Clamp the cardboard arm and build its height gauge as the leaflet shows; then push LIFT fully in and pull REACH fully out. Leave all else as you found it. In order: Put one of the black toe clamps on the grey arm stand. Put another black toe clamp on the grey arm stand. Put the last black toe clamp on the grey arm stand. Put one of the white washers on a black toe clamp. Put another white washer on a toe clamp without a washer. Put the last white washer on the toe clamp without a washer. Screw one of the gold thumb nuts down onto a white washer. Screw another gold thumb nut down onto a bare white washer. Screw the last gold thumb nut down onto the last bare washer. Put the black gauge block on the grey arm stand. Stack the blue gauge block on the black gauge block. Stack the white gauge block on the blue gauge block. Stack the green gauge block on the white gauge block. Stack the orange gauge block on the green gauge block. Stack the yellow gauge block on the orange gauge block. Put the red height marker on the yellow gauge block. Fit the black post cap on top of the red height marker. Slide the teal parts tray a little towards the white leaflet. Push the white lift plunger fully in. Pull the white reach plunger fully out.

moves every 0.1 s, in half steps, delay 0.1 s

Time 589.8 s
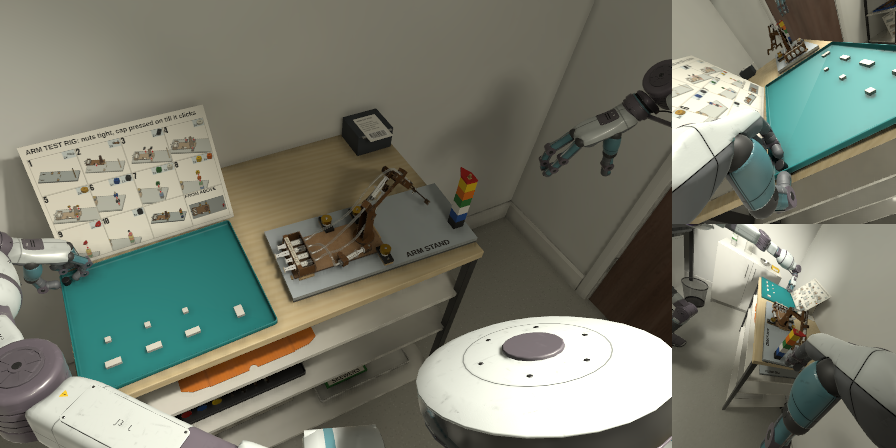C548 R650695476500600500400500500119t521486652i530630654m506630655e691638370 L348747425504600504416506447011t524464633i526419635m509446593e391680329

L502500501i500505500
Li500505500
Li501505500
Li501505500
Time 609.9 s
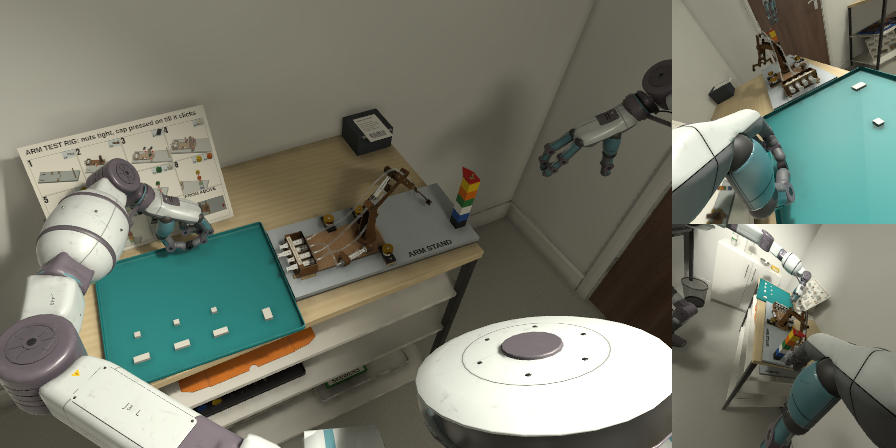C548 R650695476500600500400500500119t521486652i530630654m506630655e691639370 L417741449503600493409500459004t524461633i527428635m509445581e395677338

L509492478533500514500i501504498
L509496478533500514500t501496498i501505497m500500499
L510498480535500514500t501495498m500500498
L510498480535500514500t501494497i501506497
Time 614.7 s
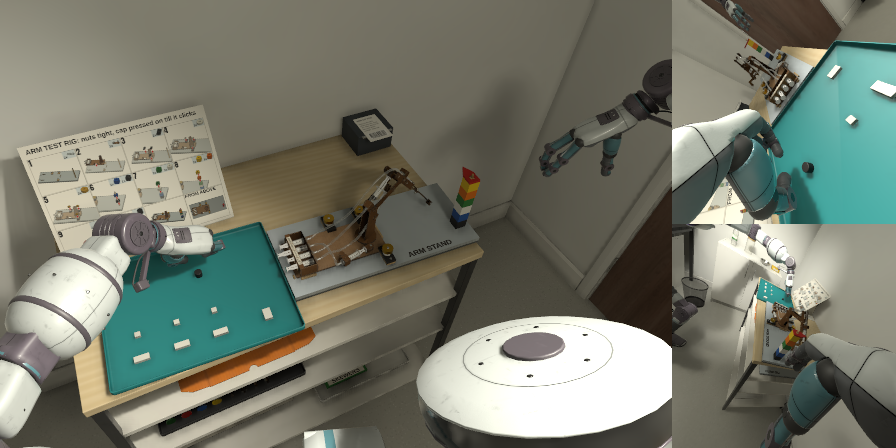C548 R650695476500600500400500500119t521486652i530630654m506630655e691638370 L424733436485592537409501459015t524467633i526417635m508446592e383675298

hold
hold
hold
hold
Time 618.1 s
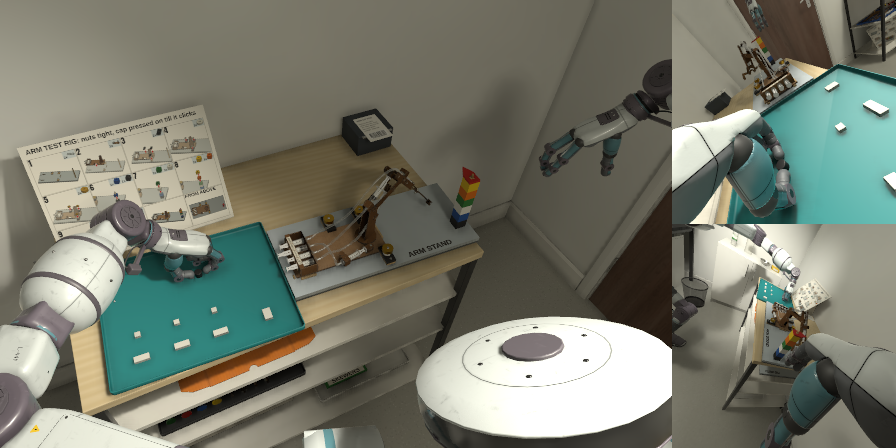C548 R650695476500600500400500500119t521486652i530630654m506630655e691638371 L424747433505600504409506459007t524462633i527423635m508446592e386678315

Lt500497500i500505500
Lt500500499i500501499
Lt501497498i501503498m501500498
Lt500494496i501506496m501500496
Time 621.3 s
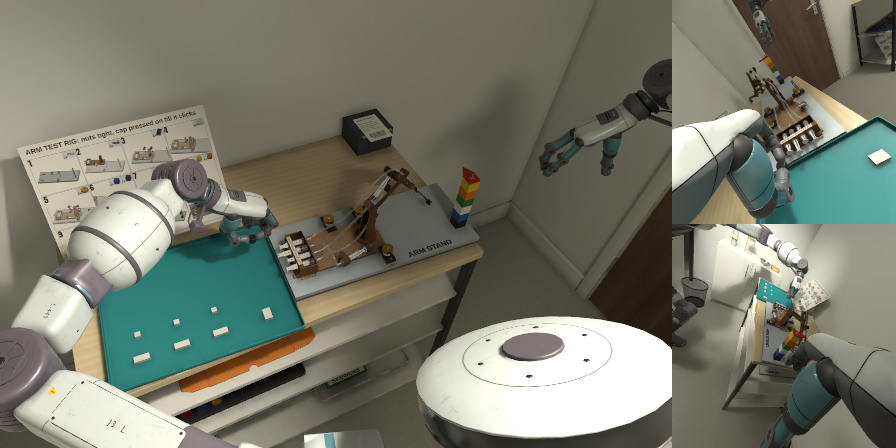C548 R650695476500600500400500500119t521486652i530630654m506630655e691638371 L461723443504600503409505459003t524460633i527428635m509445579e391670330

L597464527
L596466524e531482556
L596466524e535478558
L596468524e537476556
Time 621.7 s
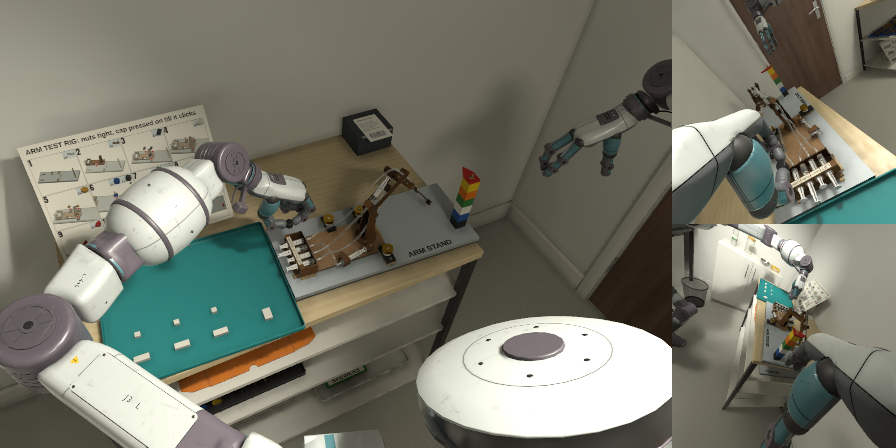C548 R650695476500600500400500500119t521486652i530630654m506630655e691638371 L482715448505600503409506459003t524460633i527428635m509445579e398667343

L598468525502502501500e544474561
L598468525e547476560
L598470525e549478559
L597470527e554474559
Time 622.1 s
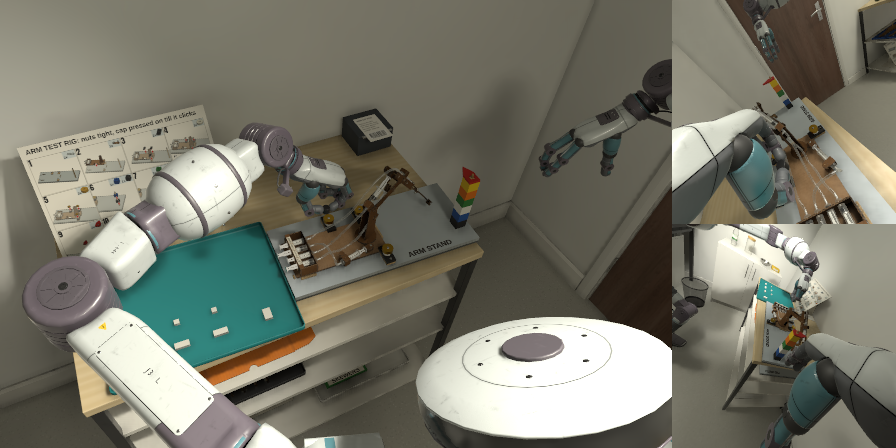C548 R650695475500600500400500500119t521486652i530630654m506630655e691638371 L504708454504600503408505460003t524460633i527428635m509445579e407661356

L598472525e556476558
L600472526e561480557
L600474526e565480557
L600476526501502498500e567480553
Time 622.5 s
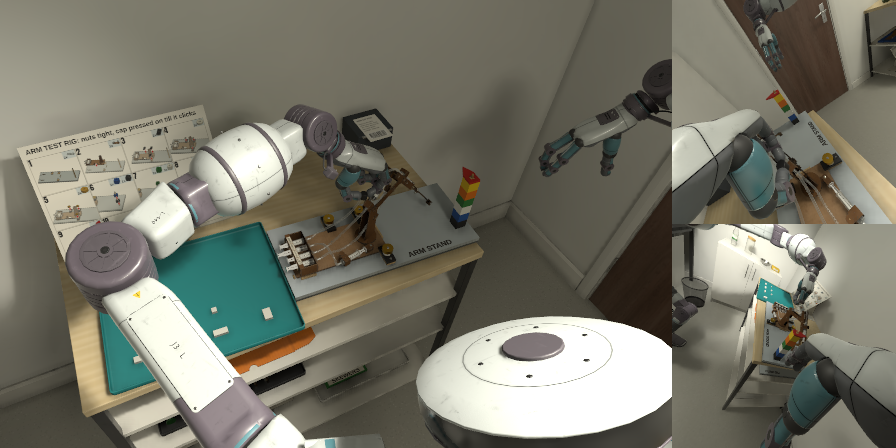C548 R650695476500600500400500500119t521486652i530630654m506630655e691638371 L525702460504600503408505460003t524460633i527428635m509445579e420656369

L600476526e570478551
L600480526e574482550
L600482526e578480547
L600484526e579482544
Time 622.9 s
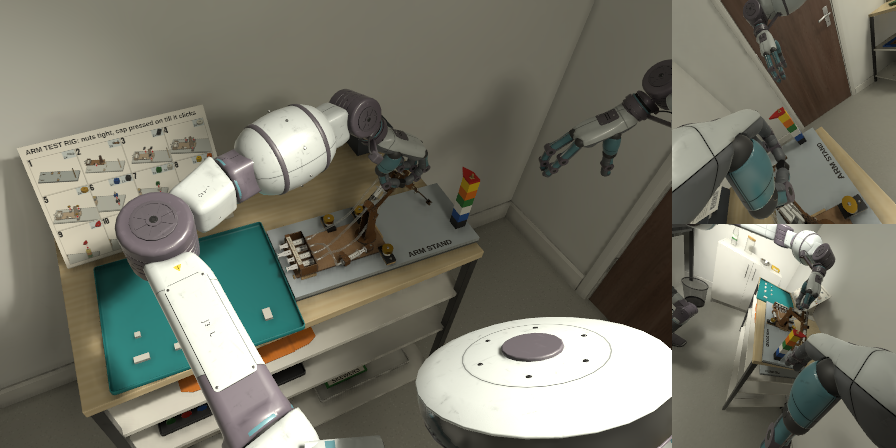C548 R650695475500600500400500500119t521486652i530630654m506630655e691639371 L547697465505600502408505461003t524460633i527428635m509445579e436651381

L598486525e582488542
L594490524e580490537
L586490522e574490531
L575496518502502501500e567498526
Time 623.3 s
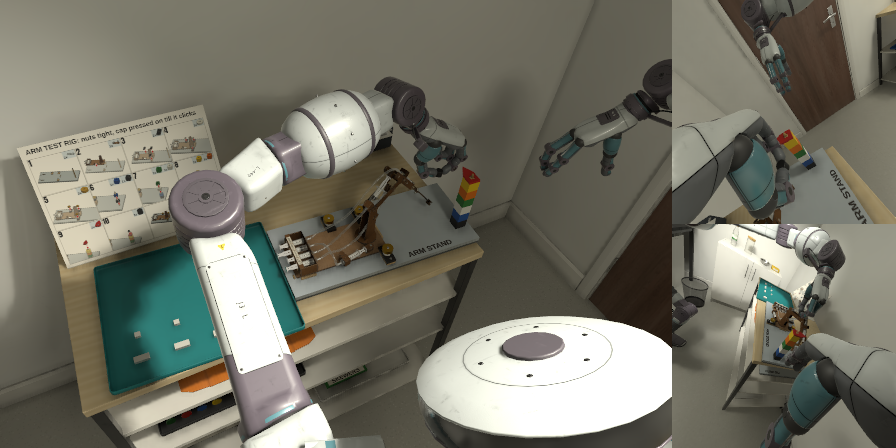C548 R650695476500600500400500500119t521486652i530630654m506630655e691638370 L569693471505600502408505461003t524460633i527428635m509445579e454648390

L562496517e557498519
L550498514e548498515
L539500510e537498511
L531500509e529498508
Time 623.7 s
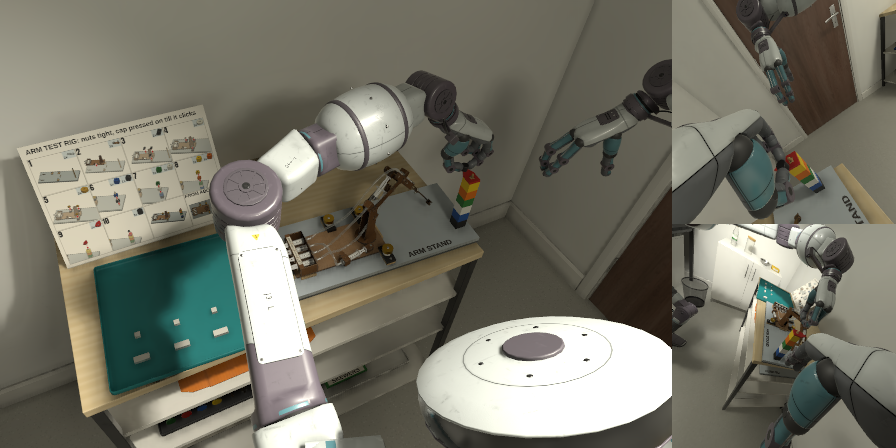C548 R650695476500600500400500500119t521486652i530630654m506630655e691638371 L583693475504600502408505462003t524460633i527428635m509445579e468647395

L524498505
L516500504
L510502502
L504500502501500498500
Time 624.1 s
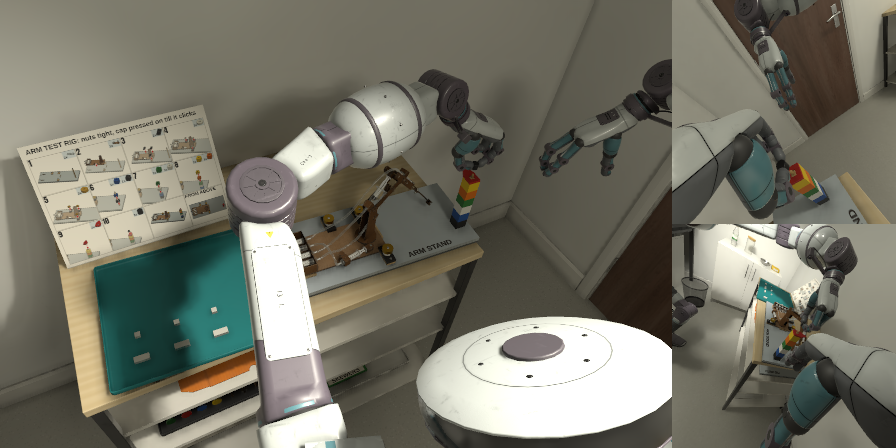C548 R650695476500600500400500500119t521486652i530630654m506630655e691638371 L589693476504600503408505462003t524460633i527428635m509445579e473647397

hold
L500500500
hold
hold
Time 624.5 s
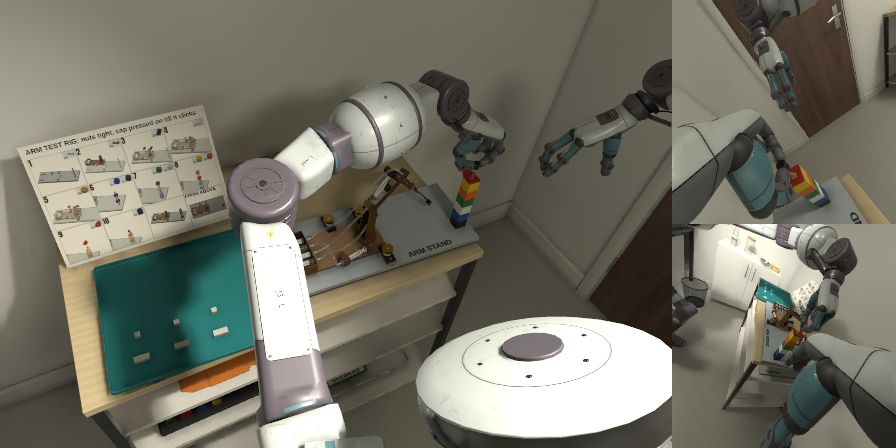C548 R650695476500600500400500500119t521486652i530630654m506630655e691638371 L589693476505600503408506462003t524460633i527428635m509445579e473648397

hold
L500508500
L500516500
L500522500501500498500
L500520500
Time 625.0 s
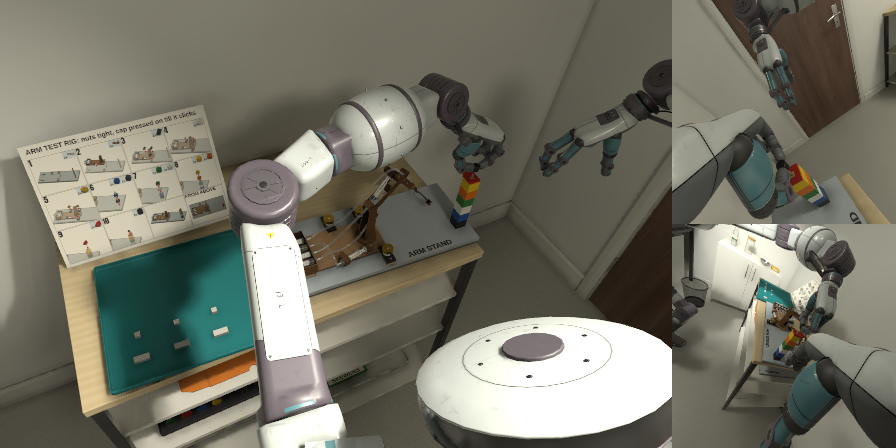C548 R650695476500600500400500500119t521486652i530630654m506630655e691638371 L589695476505600503408506462003t524460633i527428635m509445579e473649397

L497514501
L499508502
L500506500
L500506500
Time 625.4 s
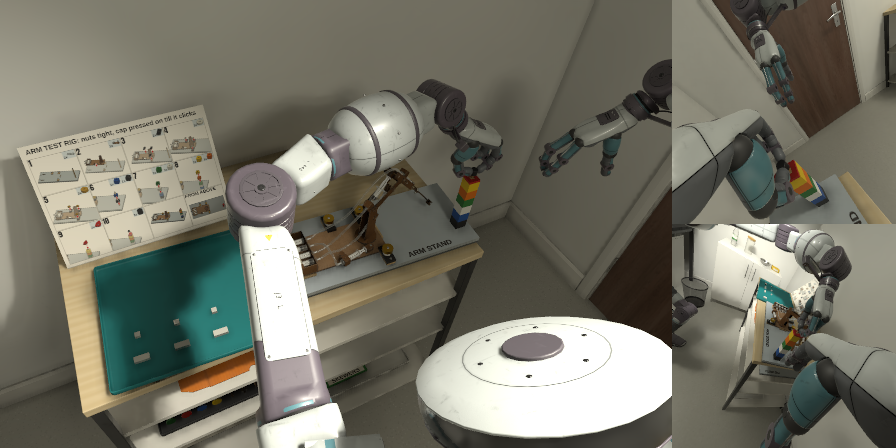C548 R650695476500600500400500500119t521486652i530630654m506630655e691638371 L589698476506600503408507462003t524460633i527428635m509445579e472651397

L500506500
hold
hold
hold
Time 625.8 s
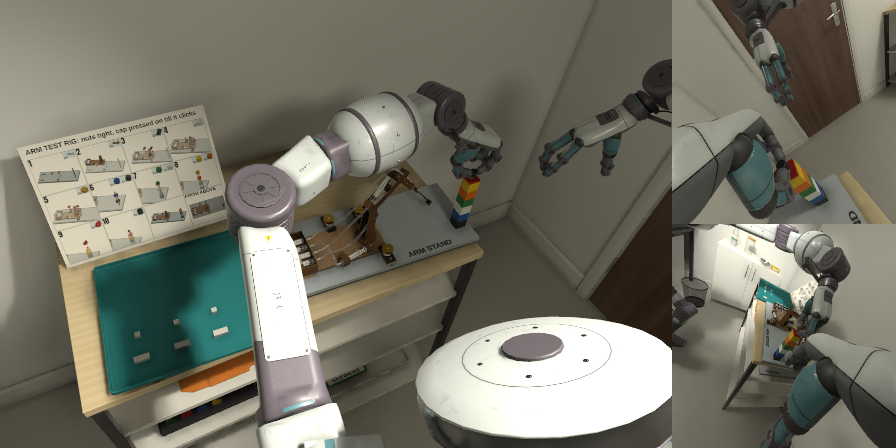C548 R650695476500600500400500500119t521486652i530630654m506630655e691638371 L589699476506600503408507462003t524460633i527428635m509445579e472651397

L500504500
L502510501t501494498i501506497m500499499
Lt500498499i500502499m500500499
Lt500501500i500499500m500501500
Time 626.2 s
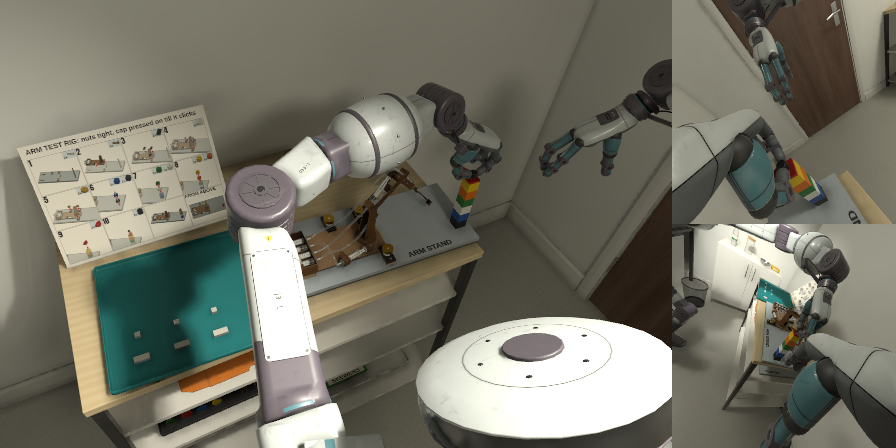C548 R650695475500600500400500500119t521486652i530630654m506630655e691638371 L589700476506600503408507462004t524461633i527428635m509444579e472652397

Lm500501501
L500500500i500499500
Lt500501500i500499500
Lt500503500i499497500
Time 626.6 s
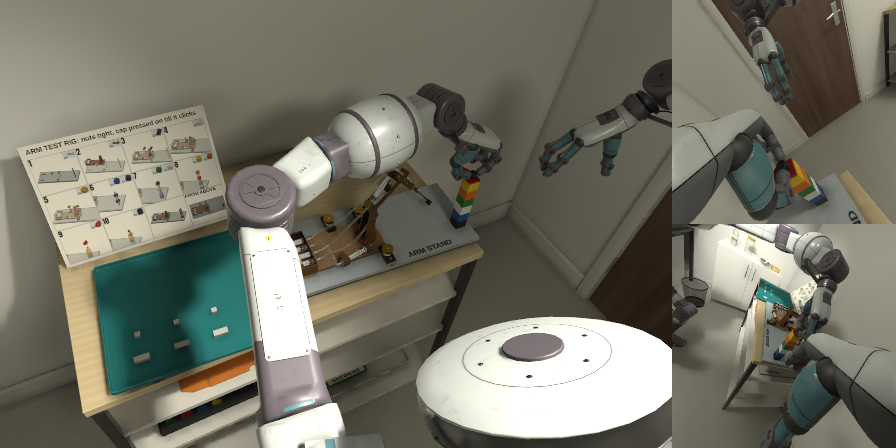C548 R650695475500600500400500500119t521486652i530630654m506630655e691638371 L589700476506600503408507462006t524462633i527426635m509445580e472652398

Lt500506500i499492499m500500504
Li499493500m500500507
Lt500502500m500501509
Lt501498500m500500508
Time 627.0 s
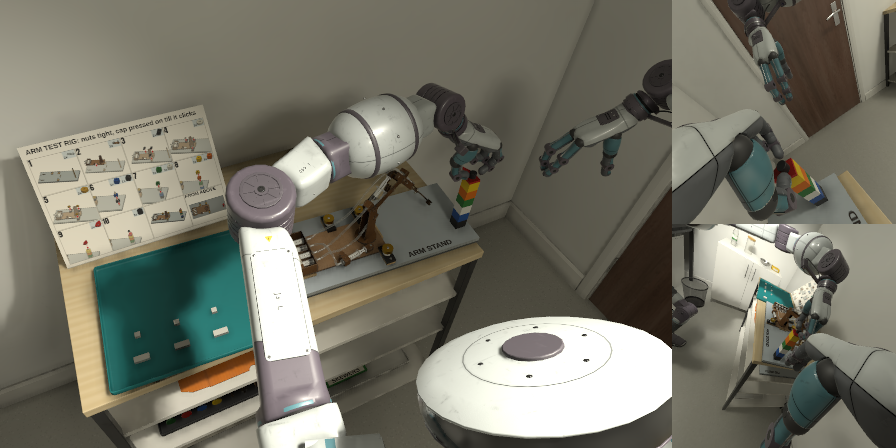C548 R650695476500600500400500500119t521486652i530630654m506630655e691638370 L589700476506600503408507462015t524468633i526419635m509446585e472652398

Lt500497500m500500506
Lt500498500
hold
hold
L500492500m500500501
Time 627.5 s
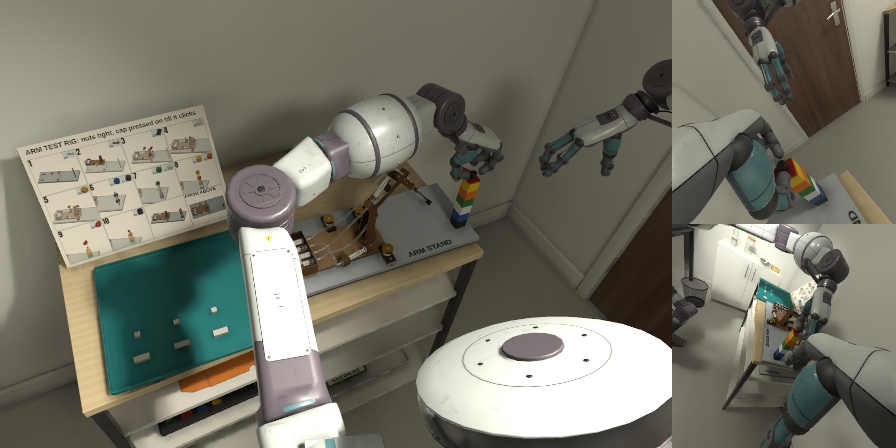C548 R650695476500600500400500500119t521486652i530630654m506630655e691638371 L589700476506600503408507462013t524465633i526419635m509446592e472652398

L500482500499502502500t500499500i500502500e507486499
L500478500t500496500i500505500e507484499
L502480501t500496500i501505500e503488497
Lt500496500
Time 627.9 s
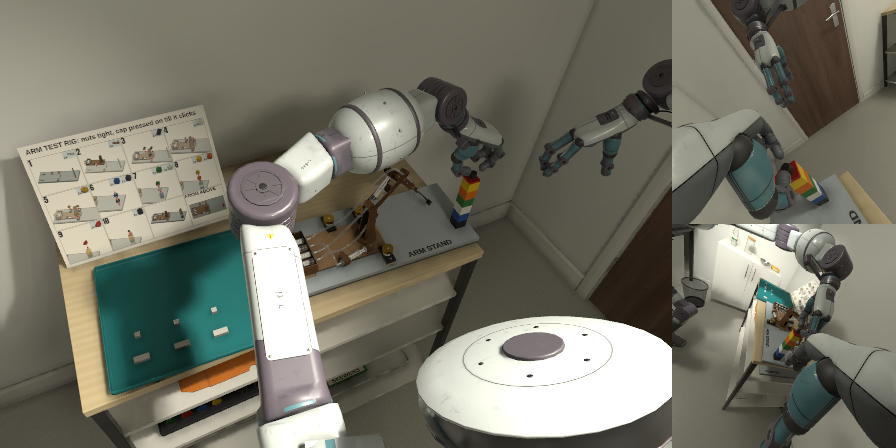C548 R650695476500600500400500500119t521486652i530630654m506630655e691638371 L589696476505600503407506463009t524463633i526422635m509446593e473650397

L500498500i500501500
hold
Lt500499499i500505499m500500499
Lt500501500i500501500m499500500
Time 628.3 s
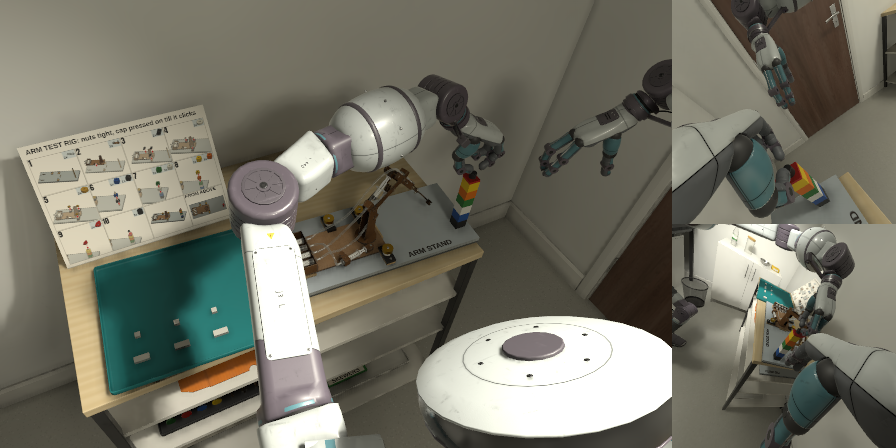C548 R650695476500600500400500500119t521486652i530630654m506630655e691638370 L589696476505600503407506463005t524460633i526424635m509446593e473649397

Lt500497500i500504500
Lt500496501i500504501
hold
Lt500496500i501505500
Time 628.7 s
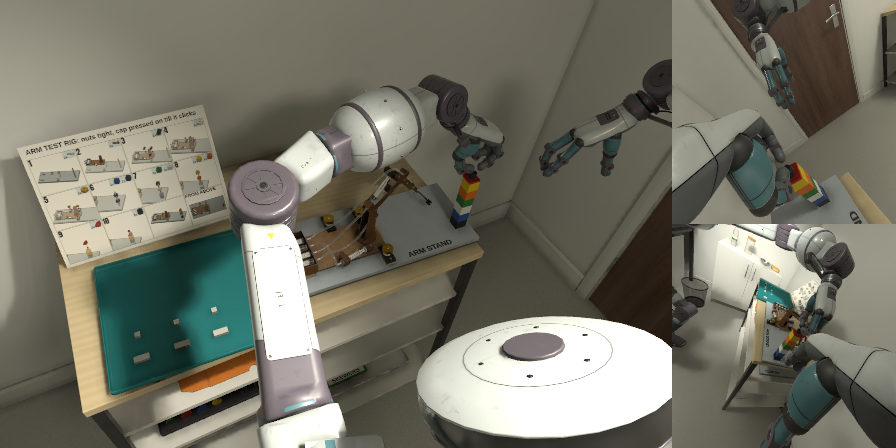C548 R650695476500600500400500500119t521486652i530630654m506630655e691638370 L589696476505600503407506463000t524457633i527429636m508446593e473649397

Lt500496500i501506500
Lt500496500
Lt500496500
Lt500496500
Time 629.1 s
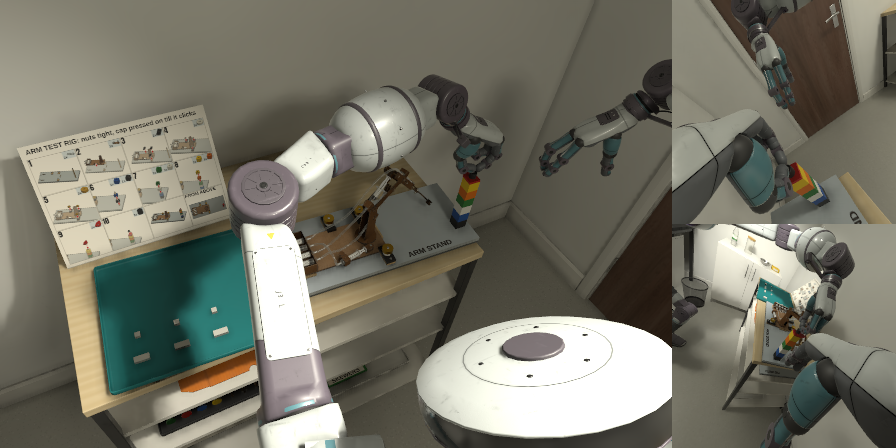C548 R650695476500600500400500500119t521486652i530630654m506630655e691638370 L589696476505600503407506463000t524453634i528434636m508446593e473649397

L500502500t500498499i500501499
L500508500t501493496i501508495m501500498
L500512500t501497497i501505497m501501496
L500512500t500499499i500502499
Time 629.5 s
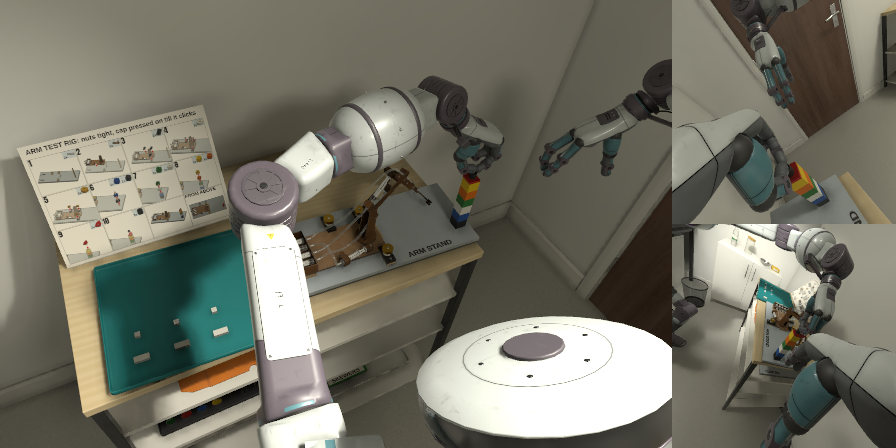C548 R650695476500600500400500500119t521486652i530630654m506630655e691638370 L589697476505600503407506463000t524451633i528435635m509446592e473650397

L500512500m500500496
L500516500t501493497i501507497m500500497
L499518502t502487494i503512493m500500496
L499516502t502483491i503516490m500500496
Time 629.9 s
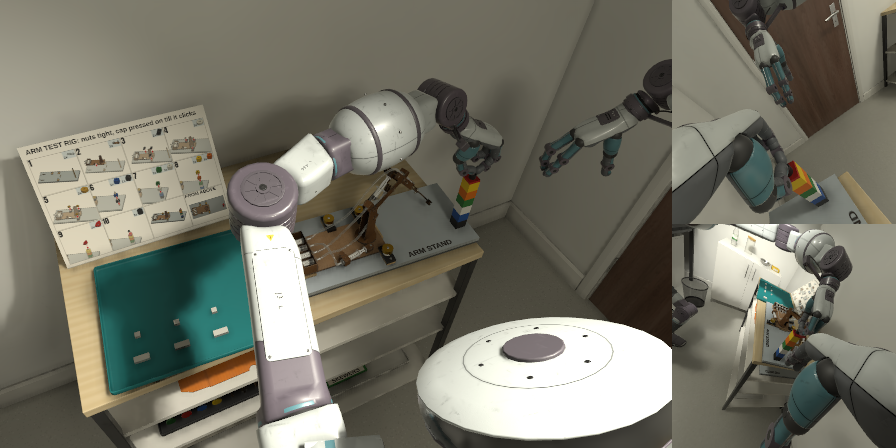C548 R650695475500600500400500500119t521486652i530630654m506630655e691638370 L589698476506600503407506463000t524451632i528436635m509446587e473651397

L499512502i503515491m500500496
L499504502m500500496
L499498502t503484491
L499492502m500499497
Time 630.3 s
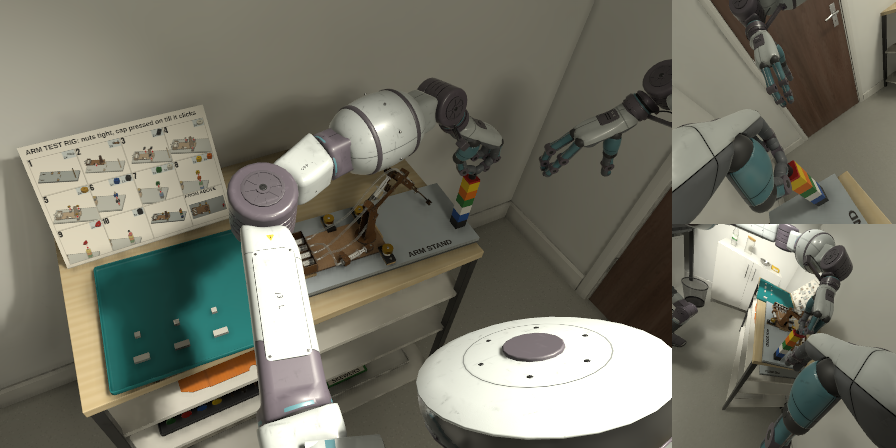C548 R650695475500600500400500500119t521486652i530630654m506630655e691638371 L589697476505600503407506463000t524451632i529437634m509446582e473651397

L500490500t502486492i502511492m500499500
Lt501497497i500500497m500500505
Lt500509500i498487500m500502509
Lt500515502i497484501m500501510
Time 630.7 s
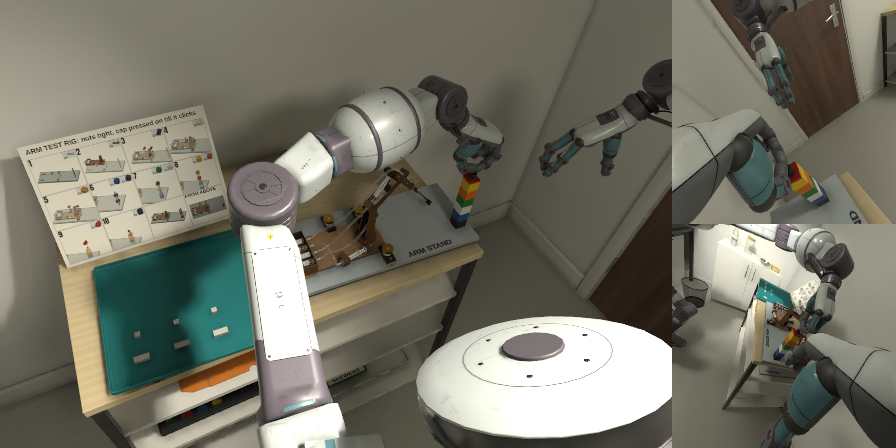C548 R650695475500600500400500500119t521486652i530630654m506630655e691638371 L589696476505600503407506463000t524450632i528435633m509446583e473650397

Li498485502m499499508
Lt500508501
hold
hold
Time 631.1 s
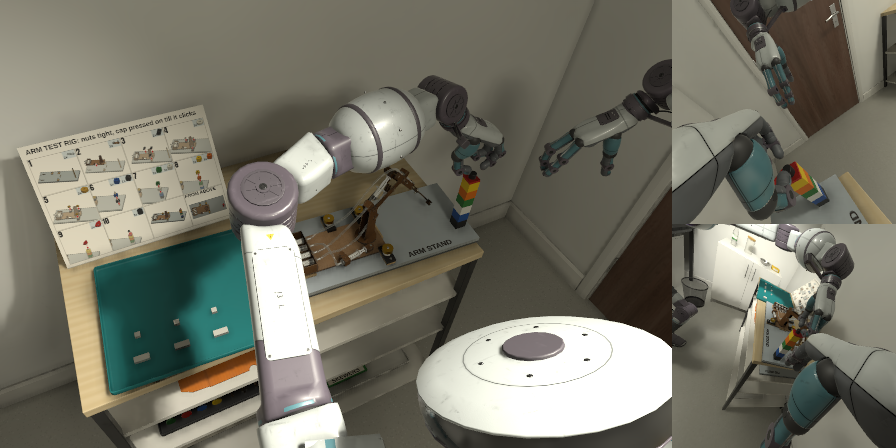C548 R650695476500600500400500500119t521486652i530630654m506630655e691638370 L589696476505600503407506463012t524465633i526419635m508446593e473650397

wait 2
L500508500
L498518499e496500498
L498522499
L498516499
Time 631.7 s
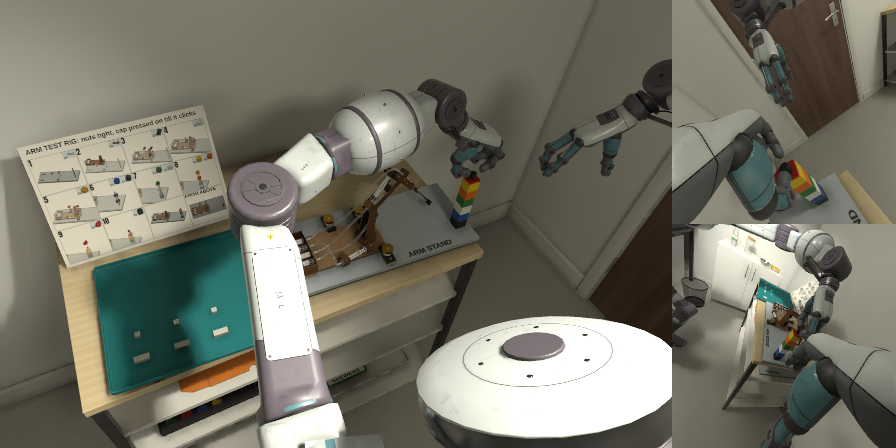C548 R650695476500600500400500500119t521486652i530630654m506630655e691638370 L589699476505600503407506463012t524465633i526419635m508446593e473651397

L498510499
hold
L500500500
Lt500498500i500502500
Lt500495500i500505500
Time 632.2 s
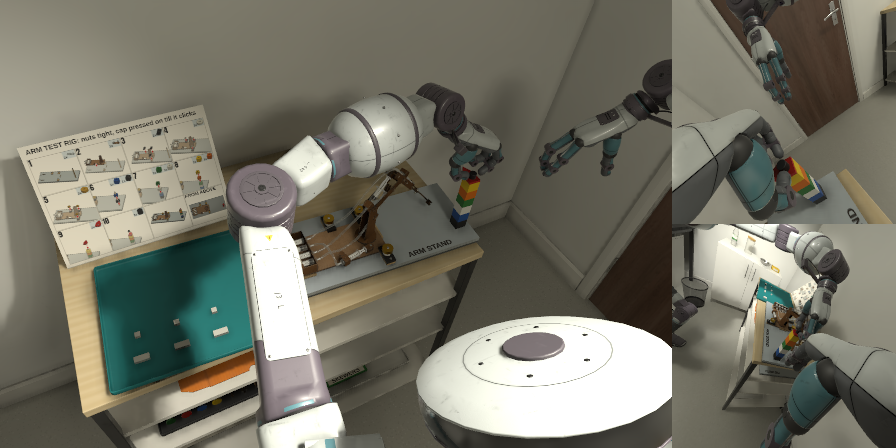C548 R650695476500600500400500500119t521486652i530630654m506630655e691638370 L589700476505600503407506463012t524465633i526419635m508446593e472651397

hold
Li500505500
Lt500503500i501505500
Li501505500
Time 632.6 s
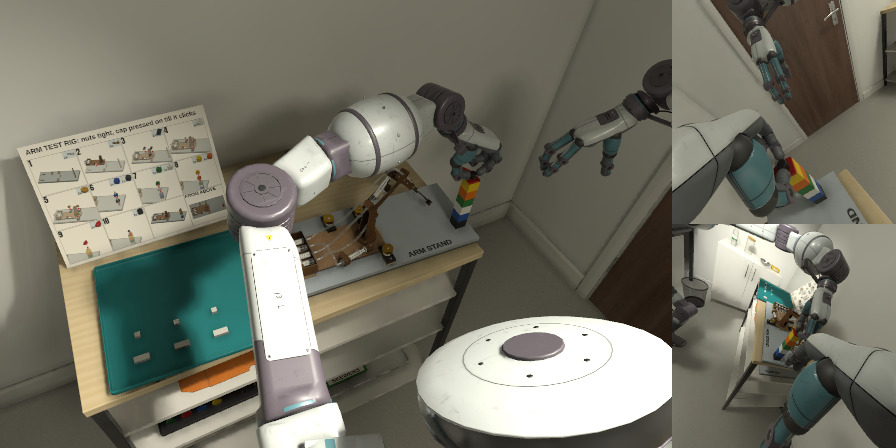C548 R650695476500600500400500500119t521486652i530630654m506630655e691638370 L589700476505600503407506463006t524461634i526424635m508446593e472651397

Li500502500
Lt500497499i500502499m500500499
Lt501493497i501504497m501501496
Lt501491497i501507496
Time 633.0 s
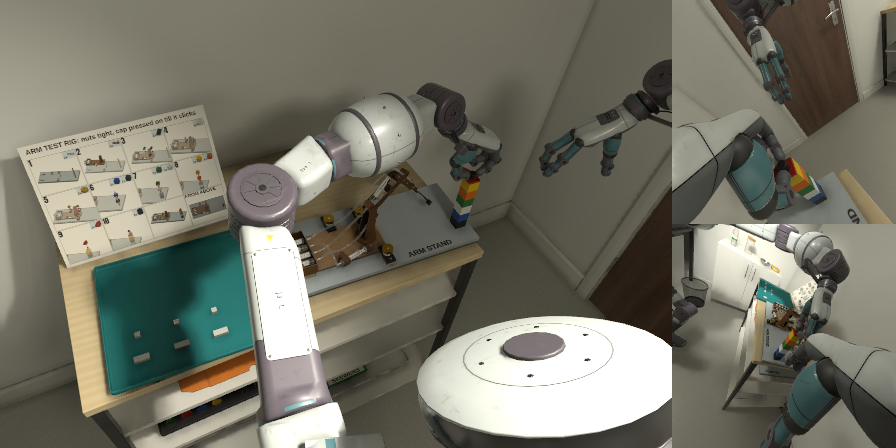C548 R650695476500600500400500500119t521486652i530630654m506630655e691638370 L589700476505600503407506463006t524463633i527427635m508446593e472651397

Lt501494498i501505497m500500496
L500498500t501494499i501506498m500500496
L500496500i501507498m500500496
L500494500t500493498m500500496
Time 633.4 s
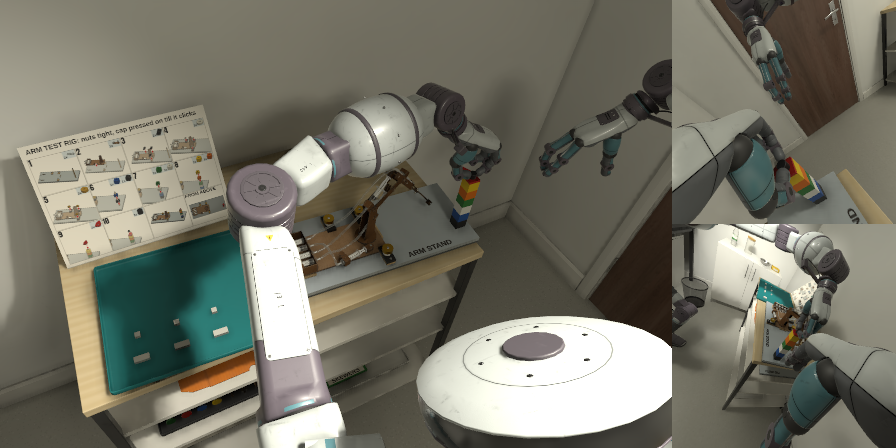C548 R650695476500600500400500500119t521486652i530630654m506630655e691638370 L589700476505600503407506463003t524460633i527427635m509446587e472651397

L500494500t500492497i501508497m500500496
Lt501492497m500500496
Lt501491497i502508496m500500496
Lm500499497
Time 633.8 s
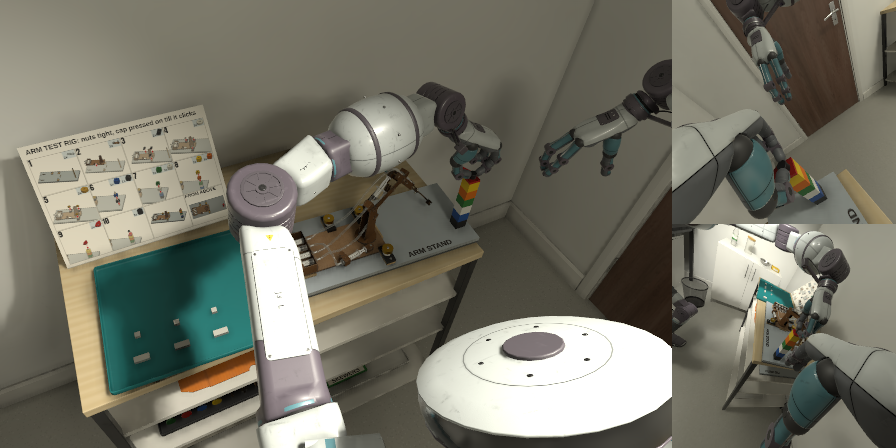C548 R650695476500600500400500500119t521486652i530630654m506630655e691638370 L589700476505600503407506463003t524460633i527428636m509446582e473651397

Lm500499498
Lt501494497i501506497
Lt500498499i500502499m500500501
Lt500501500i499500500m500501501
Li500499500
Lt500501500
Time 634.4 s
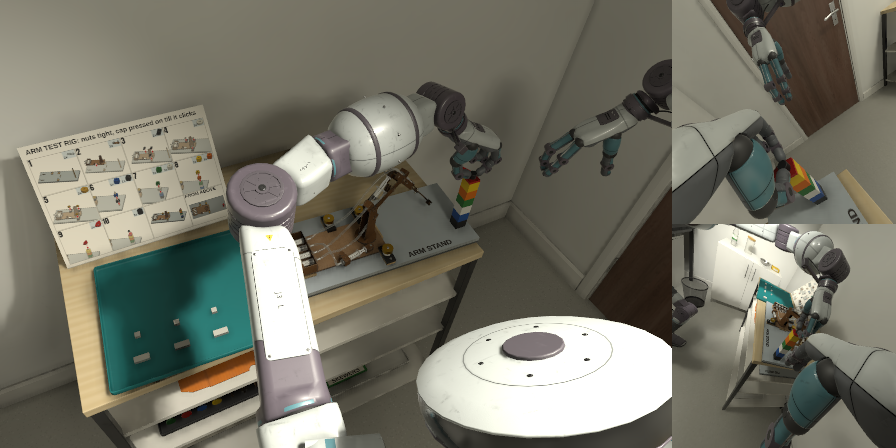C548 R650695476500600500400500500119t521486652i530630654m506630655e691638370 L589700476505600503407506463004t524461634i527427636m509446580e472651397

Li500499499
Lt500503499i500497499
Lt500507499i498491499m500500504
Lt500507500m500500508
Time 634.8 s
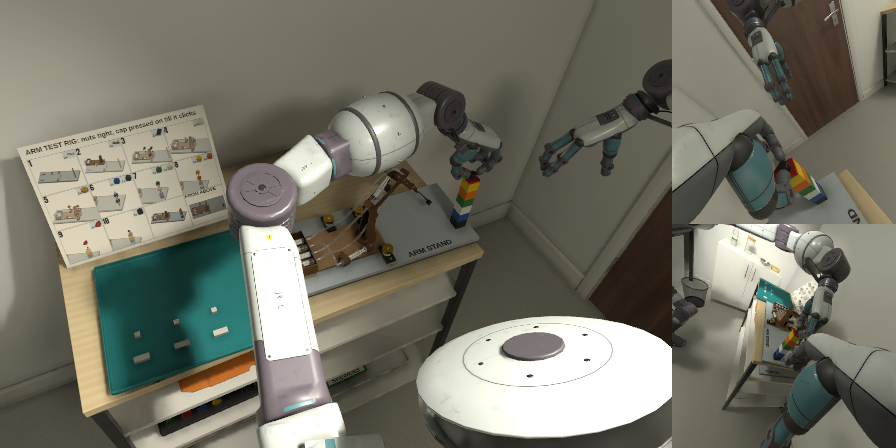C548 R650695476500600500400500500119t521486652i530630654m506630655e691638370 L589699476505600503407506463008t524463633i527424635m509446581e472651397

Lt500503500
Lt500499500i500499500m500499507
Lm500499505
hold
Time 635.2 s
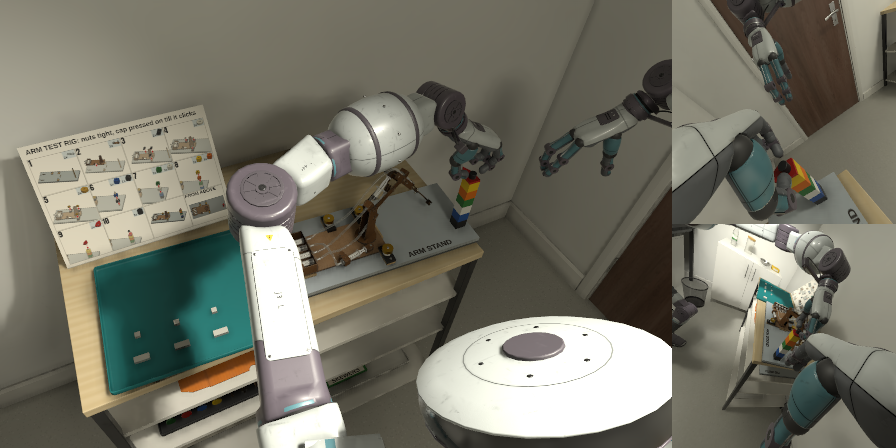C548 R650695476500600500400500500119t521486652i530630654m506630655e691638370 L589699476505600503407506463015t524467633i526417635m509446590e473651397

hold
L500488500
L500476500m500500501
L500470500
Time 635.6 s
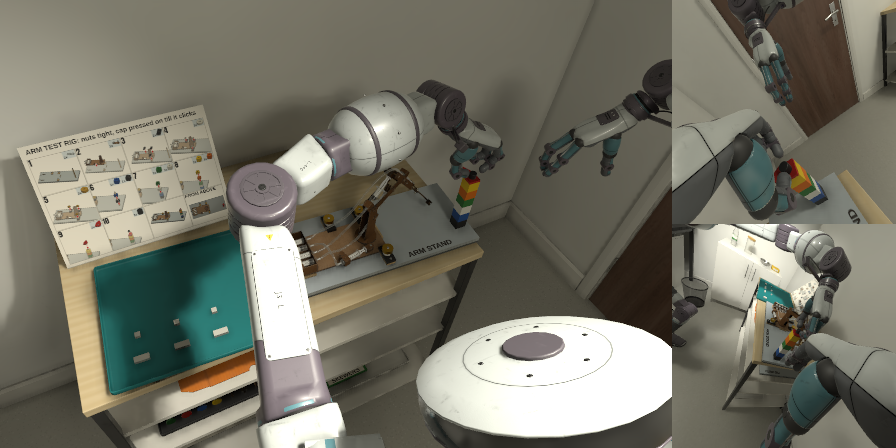C548 R650695476500600500400500500119t521486652i530630654m506630655e691638370 L589698476505600503407506463015t524467633i526417635m509445592e473651397

L496472498
L473472493
L447476487e451484482
L426482480e431486474
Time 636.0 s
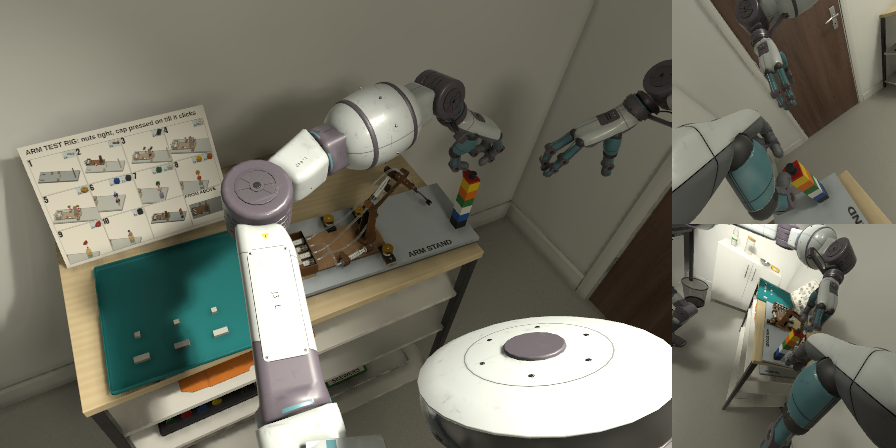C548 R651695476500600500400500500119t521486652i530630654m506630655e691638370 L585692475505600503407506463015t524466633i526417635m509445593e471649396

L417492475e426496474
L422500479e429504473
L434504481e441504476
L448510485
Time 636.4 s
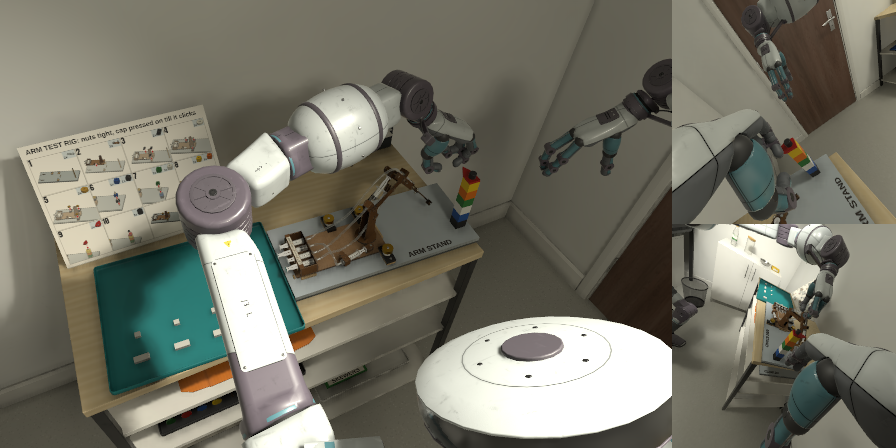C548 R650695475500600500400500500119t521486652i530630654m506630655e691638370 L568690470506600504407507463015t524467633i526417635m509445593e455647391

L457508489
L464508492
L473508493
L481508494
